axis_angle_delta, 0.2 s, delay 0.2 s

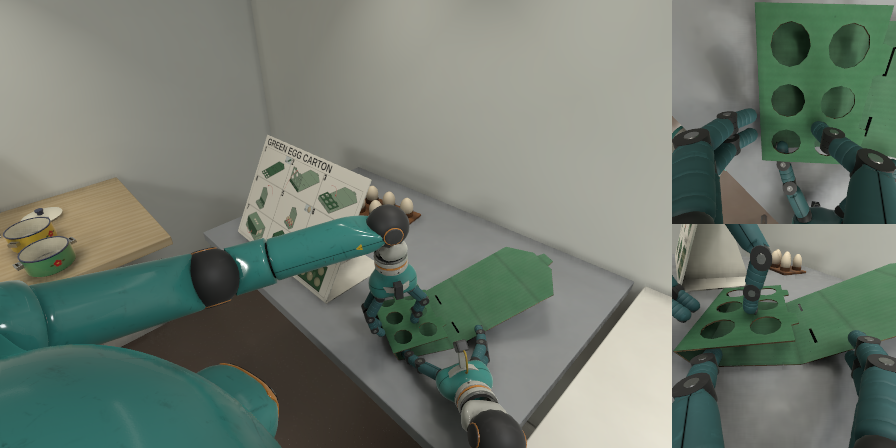R 532 -181 24, 85 43 -31, 49 -85 16, 126, tips 0 -75 146, 12 74 147, -12 73 146. L 539 -85 47, 6 -7 -100, 56 -83 9, 56, tips 0 37 146, 12 -36 147, -12 -36 147. Base. Camera -14 -229 644, 76 36 -54, 40 -92 -6

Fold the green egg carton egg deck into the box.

right position: 0.0 0.0 -0.2; rotation: -0.77 0.64 -0.02 0.2; thumb: 0.0 0.0 0.0; index: 0.0 0.0 0.0; middle: 0.0 0.0 0.0
left position: -1.4 -0.8 -0.4; rotation: -0.79 -0.60 0.12 4.0; gripper: 5.5; thumb: 0.0 0.0 -0.1; index: 0.0 0.1 0.0; middle: 0.0 0.0 0.1
